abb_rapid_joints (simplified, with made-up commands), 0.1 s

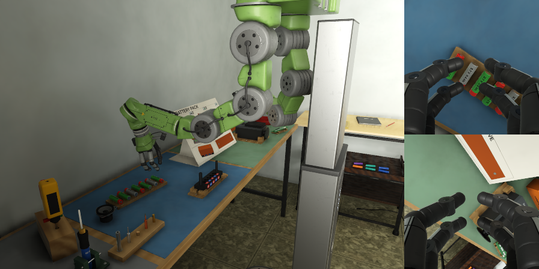R joints 41 -25 43 110 54 -140 54, 358 -433 216, 26 -22 -94, 72 -61 34, 14, tips 18 -15 147, 18 15 146, -18 15 147, -18 -15 146. L joints 4 -1 47 55 69 -138 -16, 506 160 118, -10 -27 -96, -37 90 -22, 25, tips 18 23 147, 18 -18 147, -18 -18 147, -18 18 147. Torso joints 786. Base. Camera -221 1023 599, 48 -82 -30, -87 -50 -2
T_ROB_R: MoveAbsJ [40.6,-24.8,43.3,110.3,54.1,-139.9,53.5], v10, fine, tool0;
T_ROB_R: g_MoveTo 14.2;
T_ROB_R: Set_thumb [18.4,-15.1,146.6];
T_ROB_R: Set_index [18.4,15.2,146.4];
T_ROB_R: Set_middle [-18.4,15.0,146.5];
T_ROB_R: Set_ring [-18.4,-14.9,146.5];
T_ROB_L: MoveAbsJ [4.0,-0.9,47.2,55.4,68.8,-138.0,-16.2], v10, fine, tool0;
T_ROB_L: g_MoveTo 24.9;
T_ROB_L: Set_thumb [18.4,22.8,146.8];
T_ROB_L: Set_index [18.4,-18.1,146.6];
T_ROB_L: Set_middle [-18.4,-18.1,146.6];
T_ROB_L: Set_ring [-18.4,18.1,146.6];
Set_torso [786.4];
Set_base [0.0,0.0,0.0];

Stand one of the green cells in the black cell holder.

T_ROB_R: MoveAbsJ [40.7,-24.8,43.4,110.3,54.2,-139.9,53.5], v10, fine, tool0;
T_ROB_R: g_MoveTo 14.7;
T_ROB_R: Set_thumb [18.4,-14.8,146.4];
T_ROB_R: Set_index [18.4,15.5,146.5];
T_ROB_R: Set_middle [-18.4,15.3,146.2];
T_ROB_R: Set_ring [-18.4,-15.3,146.2];
T_ROB_L: MoveAbsJ [-3.9,2.9,39.0,59.5,56.3,-131.7,-29.7], v400, fine, tool0;
T_ROB_L: g_MoveTo 10.6;
T_ROB_L: Set_thumb [18.4,17.8,146.9];
T_ROB_L: Set_index [18.4,-17.1,146.6];
T_ROB_L: Set_middle [-18.4,-17.1,146.6];
T_ROB_L: Set_ring [-18.4,17.1,146.6];
Set_base [0.1,0.0,0.0];
